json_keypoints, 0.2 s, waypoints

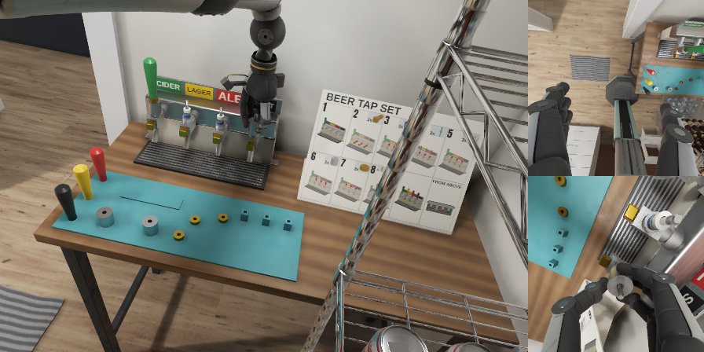R 644 -459 177, -1 0 -100, 83 55 -1, 28, tips 0 -18 143, 23 10 143, 0 28 147, -23 6 142. L 536 144 543, 0 0 -100, 0 -100 0, 126, tips 0 76 145, 23 -74 147, 0 -74 147, -23 -74 147. Base. Camera -111 -552 671, 75 5 -66, 17 -98 12
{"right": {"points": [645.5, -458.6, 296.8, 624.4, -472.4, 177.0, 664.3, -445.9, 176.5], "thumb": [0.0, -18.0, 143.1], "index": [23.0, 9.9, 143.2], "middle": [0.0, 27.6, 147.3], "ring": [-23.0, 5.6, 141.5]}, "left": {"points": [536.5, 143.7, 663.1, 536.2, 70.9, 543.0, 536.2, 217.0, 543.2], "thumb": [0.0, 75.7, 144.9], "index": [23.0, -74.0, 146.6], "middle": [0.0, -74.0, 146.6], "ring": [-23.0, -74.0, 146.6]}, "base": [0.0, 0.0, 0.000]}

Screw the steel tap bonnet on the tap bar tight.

{"right": {"points": [645.7, -456.3, 297.4, 628.0, -459.8, 177.7, 660.0, -455.5, 177.1], "thumb": [0.0, 8.0, 130.1], "index": [23.0, 4.9, 142.2], "middle": [0.0, -4.8, 136.1], "ring": [-23.0, 3.6, 140.5]}, "left": {"points": [536.7, 144.2, 663.1, 536.3, 71.3, 543.0, 536.3, 217.4, 543.2]}, "base": [0.2, 0.0, 0.000]}
